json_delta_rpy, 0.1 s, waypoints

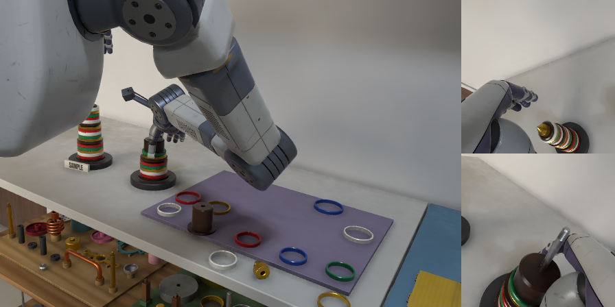R 634 -47 90, 15 30 -94, 99 -3 15, 80, tips 15 13 109, 22 84 127, 4 131 118, -15 128 112, -33 115 94. L 640 109 338, 0 0 -100, -100 0 0, 96, tips 15 12 123, 21 -106 124, 4 -106 125, -13 -107 122, -28 -104 102. Base. Camera -427 -375 468, 94 11 -32, 14 -99 7

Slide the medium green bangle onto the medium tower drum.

{"right": {"grip": 0.86, "thumb": {"thumb_x": 0.5, "thumb_y": 1.9, "thumb_z": -0.7}, "index": {"index_x": 0.0, "index_y": 9.0, "index_z": -1.0}, "middle": {"middle_x": 0.0, "middle_y": -0.3, "middle_z": 0.1}, "ring": {"ring_x": -0.3, "ring_y": -0.2, "ring_z": 0.6}, "little": {"little_x": -0.4, "little_y": 1.0, "little_z": -1.1}}, "left": {"position": {"x": -0.2, "y": -0.7, "z": 0.3}}, "base": {"forward": 0.0, "left": -0.3, "turn_left": 0.0}}
